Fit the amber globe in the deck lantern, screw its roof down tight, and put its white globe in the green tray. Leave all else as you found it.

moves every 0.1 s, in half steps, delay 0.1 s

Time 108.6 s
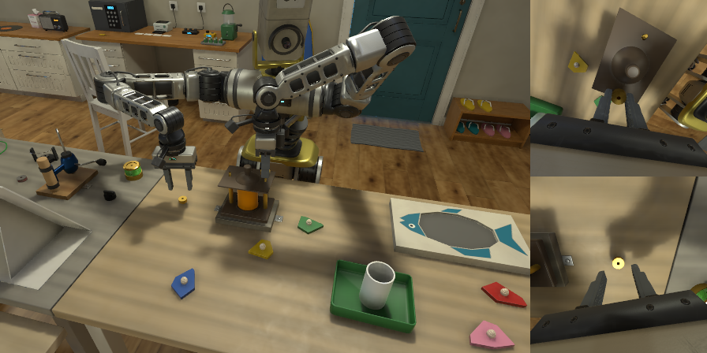C536 R440651447501600500400501501045e386593495 L503626432500600500505500600024e569545441

L504514499
L503516500
L500516500e493498501
L500512500e493496504
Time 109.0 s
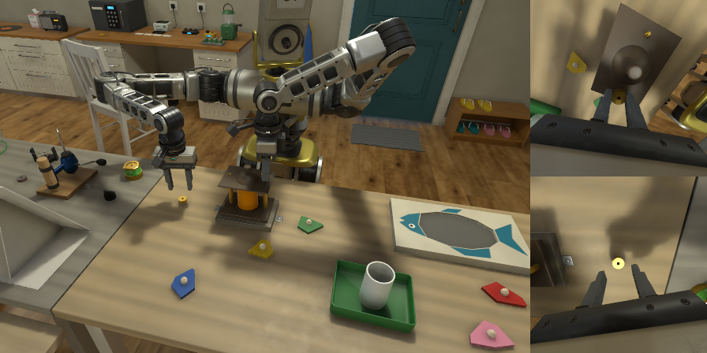C536 R441651447501600500400501501045e386593495 L503629431500600500505500600024e569545440

hold
hold
L500504500500546500500
L500504500500592500500
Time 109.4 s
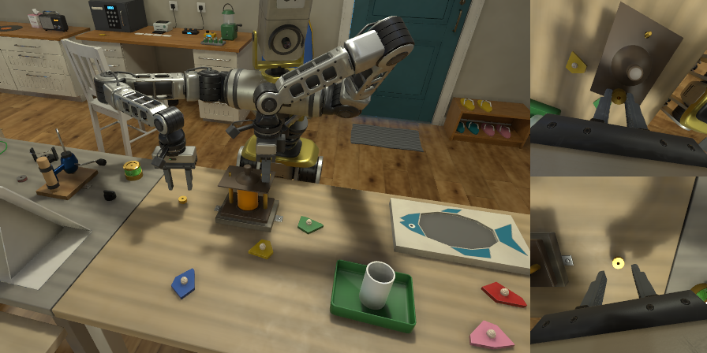C536 R440651447501600500400501501045e386593495 L503629431500600500509500600024e568545441

L500504500500608500500
L500504500500610500500
L501504501500612500500
L501504501500612500500
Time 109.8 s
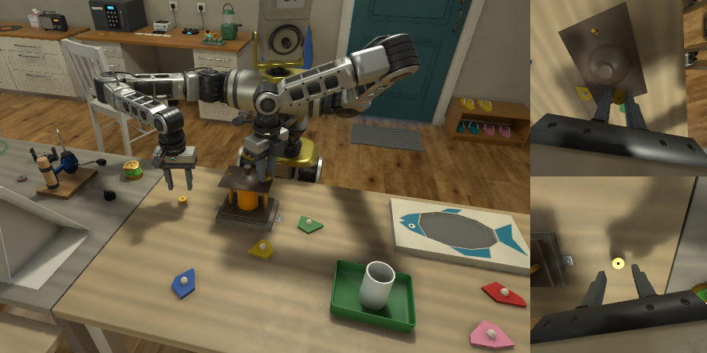C536 R440651447501600500400501501045e386593495 L503629431500600500578500562023e571552435

L501504501500612500500
L501504501500612500500e506528480
L501504501500610500500
L501504501500610500500
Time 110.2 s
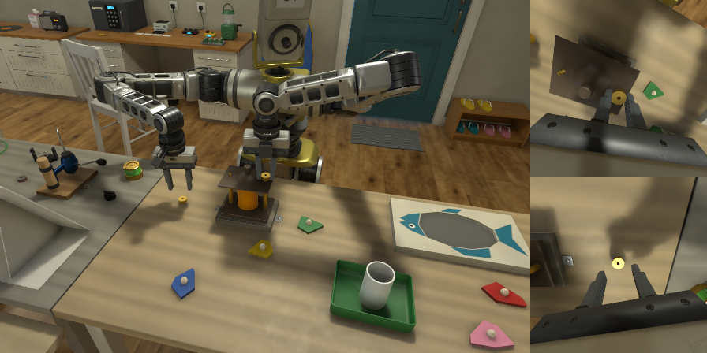C536 R440651447501600500400501501045e386593495 L503629431500600500599500483023e573559430

L503504503500612500500
L504504501500612500500
L504504501500612500500e504526487
L504504501500610500500
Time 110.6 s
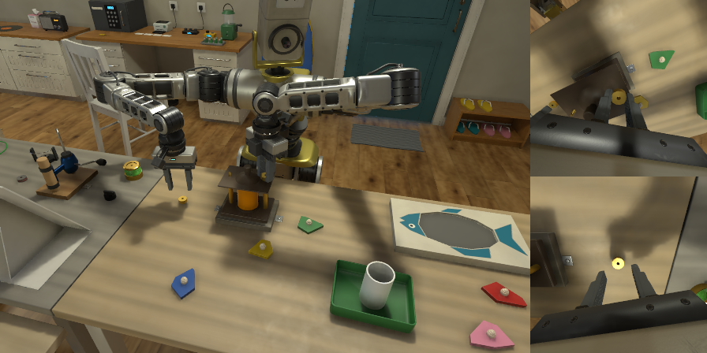C536 R440651447501600500400501501045e386593495 L502629431500600500554500416023e574565426

L504504501500610500500
L504504501500612500500
L503504500500612500500e501526490
L504504499500612500500
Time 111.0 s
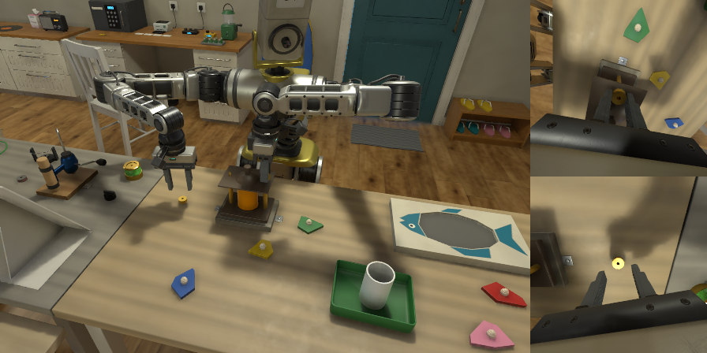C536 R440651447501600500400501501045e386593495 L502629431499600500473500404023e575571424

L504504499499612499500
L504504499499610499500e499520493
L504504499500610500500
L504504499499610499500
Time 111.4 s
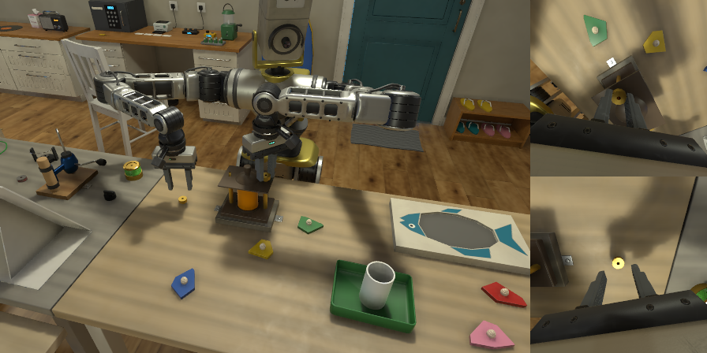C536 R440651447501600500400501501045e386593495 L503629432500600500411500455023e574576422

L504504499499612499500
L503504497500612500500e501516496
L501504499500610500500
L501504499500602500500
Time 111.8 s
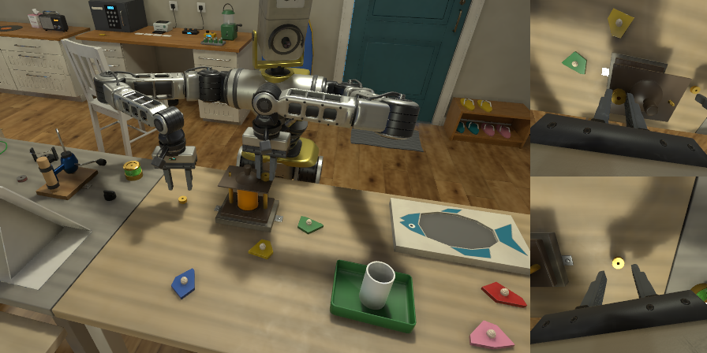C536 R440651447501600500400501501045e386593495 L503629432500600500407500536023e574580420

L501504499500566500500
hold
hold
hold
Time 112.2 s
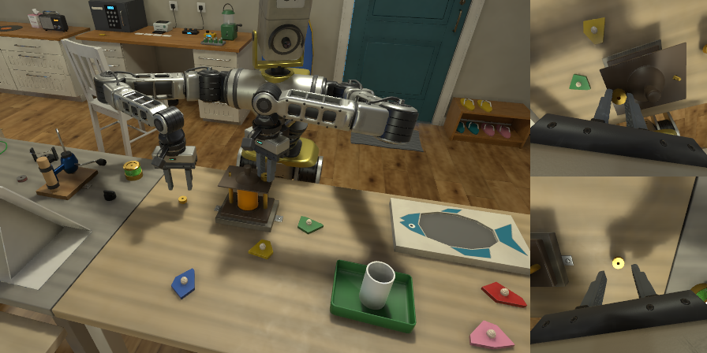C536 R440651447501600500400501501045e386593495 L503629432500600500428500569023e574583420

L501504499500454500511
L501502499500408500500
L501500499500392500500e506480506
L500496500500390500500
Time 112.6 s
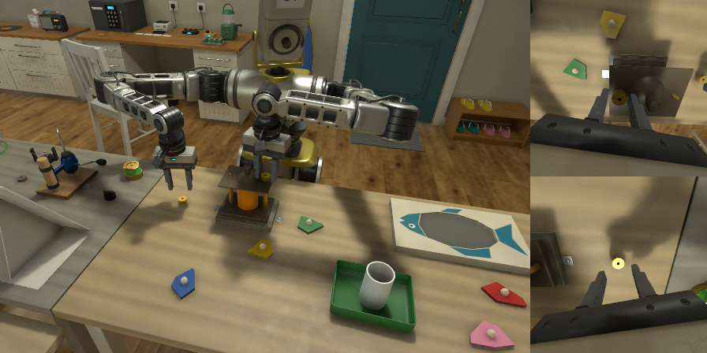C536 R440651447501600500400501501045e386593495 L503630431500600500405500531034e574582420

L500498500500390500500
L500498500500390500500e501478507
L500498500500390500500
L499498501500390500500
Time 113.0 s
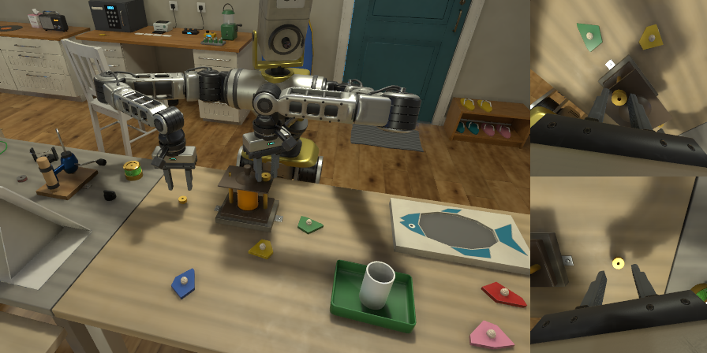C536 R440651447501600500400501501045e386593495 L503629431500600500413500450034e574577422

L499498501500390500500e499472510
L500498500500392500500
L500498500500392500500
L499500501500390500500
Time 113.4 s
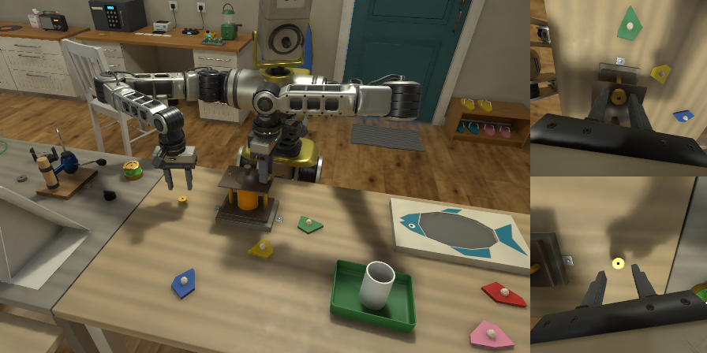C536 R440651447501600500400501501045e386593495 L503629432500600500478500402034e575571423

L499500499500390500500e499472513
L500500500500390500500
L500500500500390500500
L500500500500390500500
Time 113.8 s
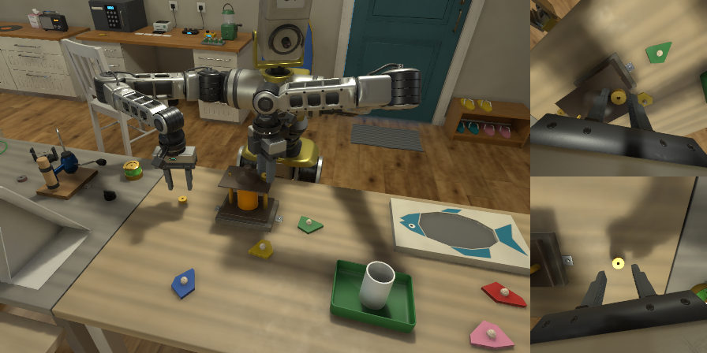C536 R440651447501600500400501501045e386593495 L503629432500600500558500419034e574566426

L500500500500390500500e494470517
L500500500500392500500
L500500500500392500500
L500500500500390500500
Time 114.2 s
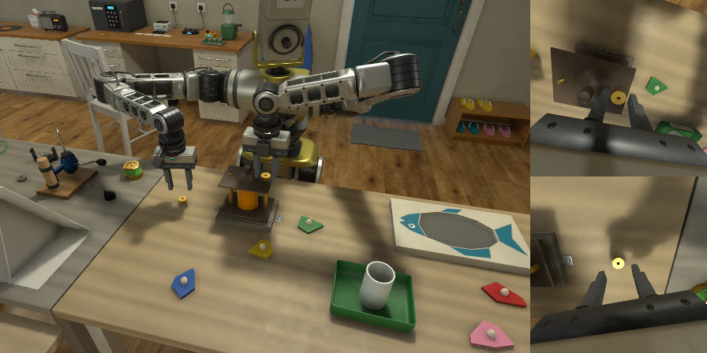C536 R440651447501600500400501501045e386593495 L503629431500600500599500488034e574560429

L500500500500390500500e490466524
L500500500500390500500
L500500500500390500500
L500502500500392500500
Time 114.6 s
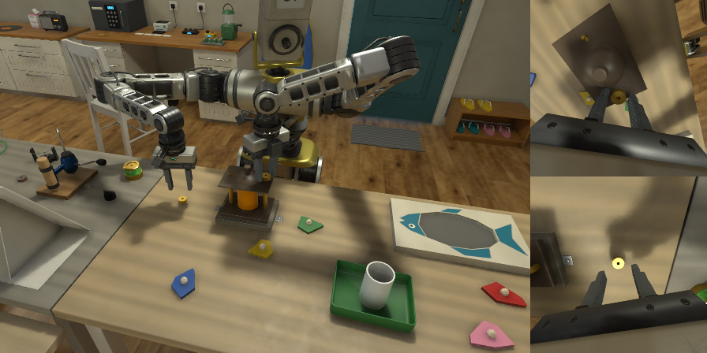C536 R440651447501600500400501501045e386593495 L503629432500600500575500566034e572553434

L500502500500392500500
L500502500501406501466
L500500500501482501500
L500500500500566500500
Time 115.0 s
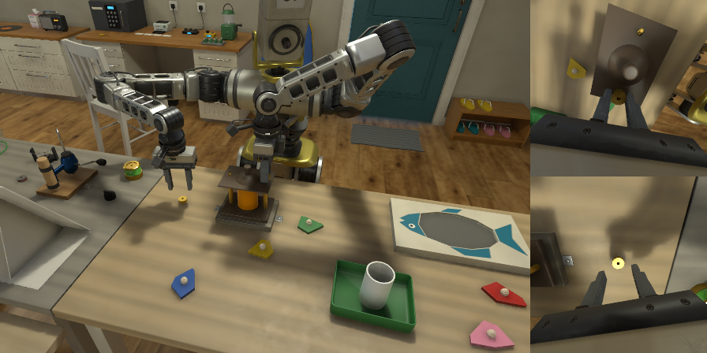C536 R440651447501600500400501501045e386593495 L503629431500600500515500599025e569546440

L500500500500604500500
L500500500500610500500e511528475
L500500500500610500500
L500500500500610500500
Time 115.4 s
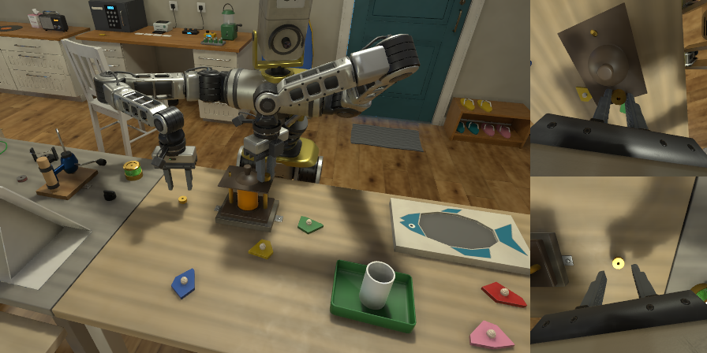C536 R440651447501600500400501501045e386593495 L503629431500600500579500561024e571552435

L500500500500610500500
L500500500500610500500
L500500500500608500500
L500500500499608501500e504524487
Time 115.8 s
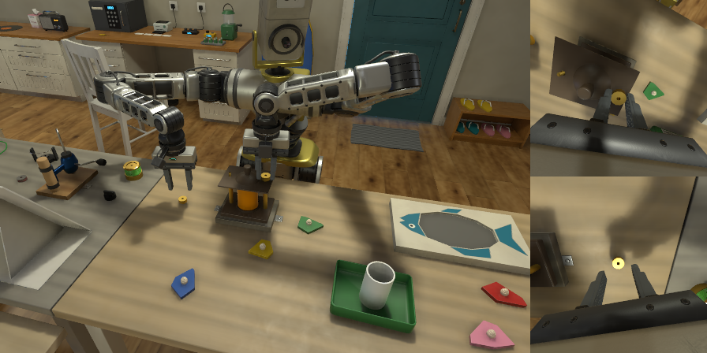C536 R440651447501600500400501501045e386593495 L503629431500600500598500482024e573559429

L500500500499610501500
L500500500500610500500
L500500500500610500500
L500500500500610500500
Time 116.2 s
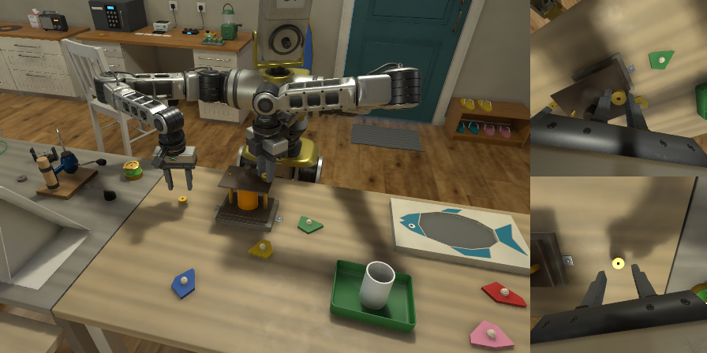C536 R440651447501600500400501501045e386593495 L503629431500600500553500415024e574565426

L500500500500610500500e501520490
L500500500500610500500
L500500500500610500500
L500500500500610500500
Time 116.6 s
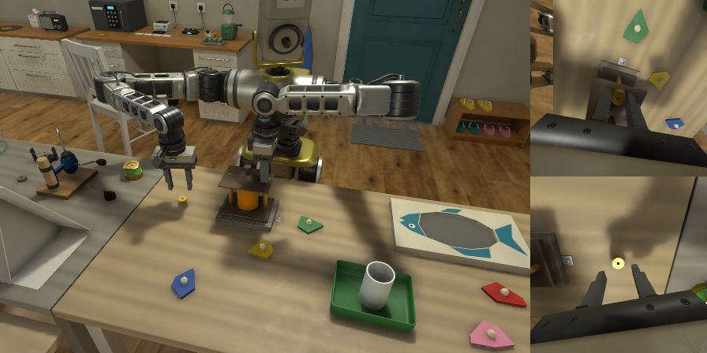C536 R440651447501600500400501501045e386593495 L503629431500600500473500404024e574571424

L500500500500610500500e501520493
L500500500500610500500
L500500500500610500500
L500500500501610501500
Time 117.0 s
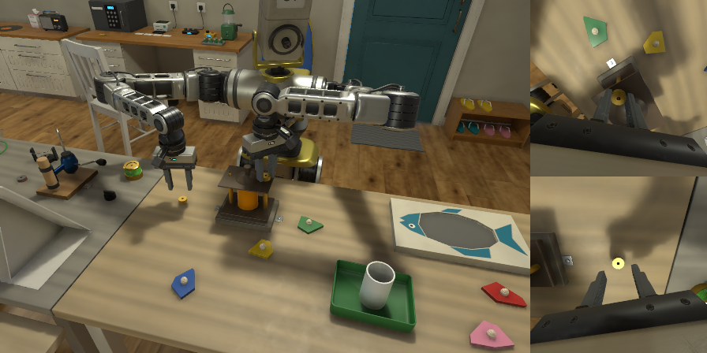C536 R440651447501600500400501501045e386593495 L503629431501600500410500456024e574576422

L500500500501608501500e501514496
L500500500500608500500
L500500500499610501500
L500500500500602500500
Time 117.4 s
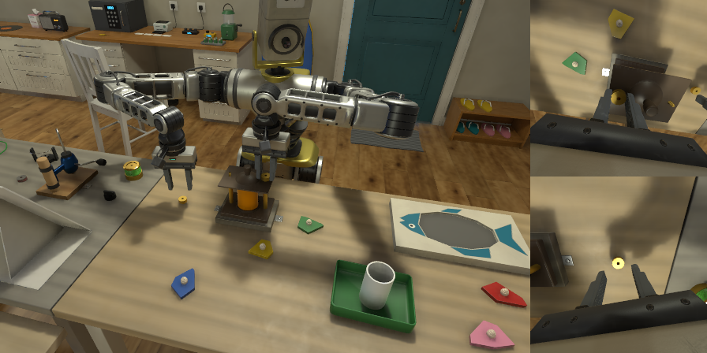C536 R440651447501600500400501501045e386593495 L503629431500600500407500537024e574580420

L500500500500564500500
hold
L500500500500504500500
hold
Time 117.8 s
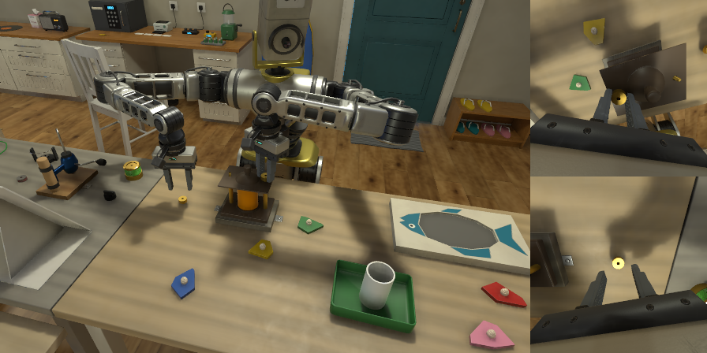C536 R440651447501600500400501501045e386593495 L503629431500600500428500569024e573583420

hold
L500500500500452500510
L500498500500406500500e503480506
L500498500500392500500
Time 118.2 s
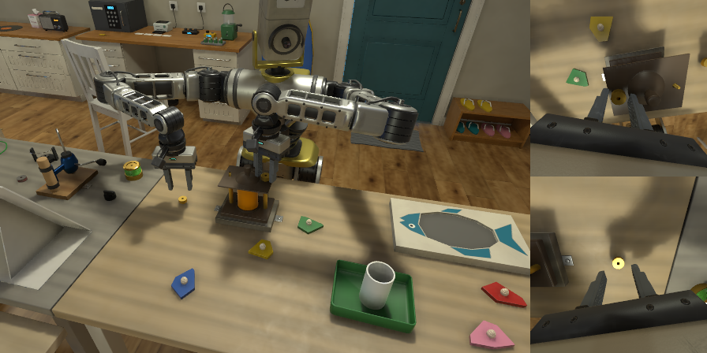C536 R440651447501600500400501501045e386593495 L503629431500600500413500550034e573582420

L500498500500392500500
L500498500500390500500
L500498500500390500500e504476507
L500500500500390500500
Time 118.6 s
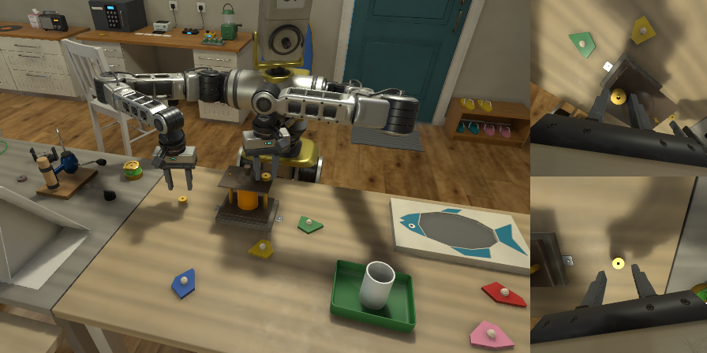C536 R440651447501600500400501501045e386593495 L503629431500600500405500469034e574578421

L500500500500390500500
L500500500500390500500e503476508
L500500500500390500500
L500500500500392500500
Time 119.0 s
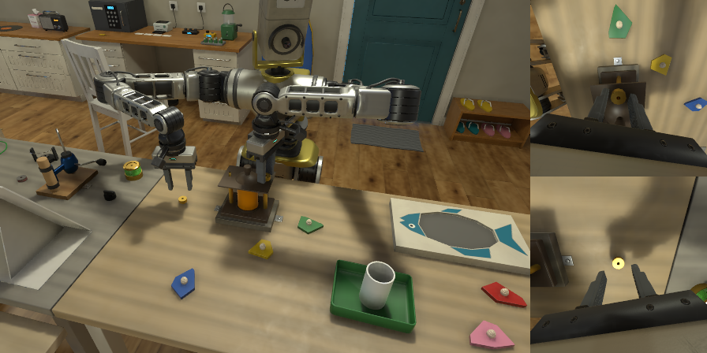C536 R440651447501600500400501501045e386593495 L503629431501600500459500409034e574573423

L499500501500392500500
L500500500500390500500e501472513
L500500500500390500500
L500500500500390500500
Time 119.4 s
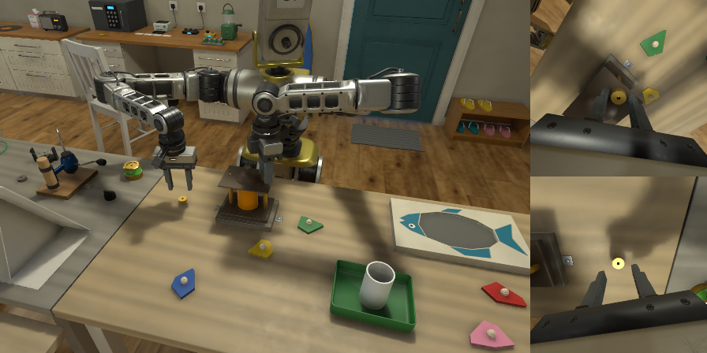C536 R440651447501600500400501501045e386593495 L503629431500600500540500408034e574568425

L500500500500390500500
L500500500500390500500e497468517
L500500500500390500500
L500498500500392500500
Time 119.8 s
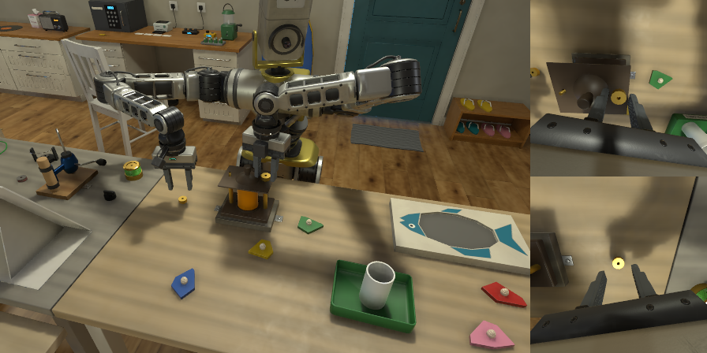C536 R440651447501600500400501501045e386593495 L503629431500600500595500469034e574562428

L500500500500392500500
L500500500500390500500
L500500500500390500500e489464525
L501500501501390499500
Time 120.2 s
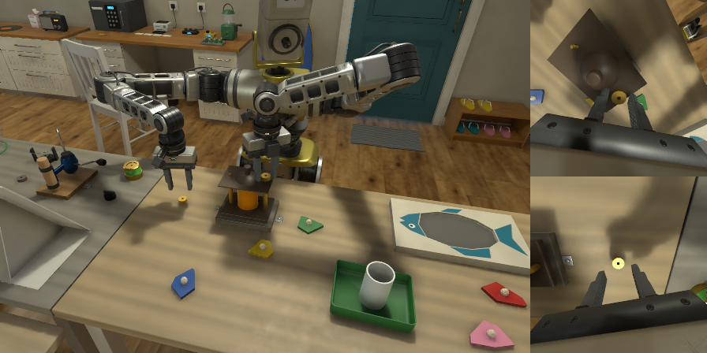C536 R440651447501600500400501501045e386593495 L503629431499600500587501549034e573555432

L501500501501390499500
L500502500500392500500
L499502499500406500465
L500500500500484500500
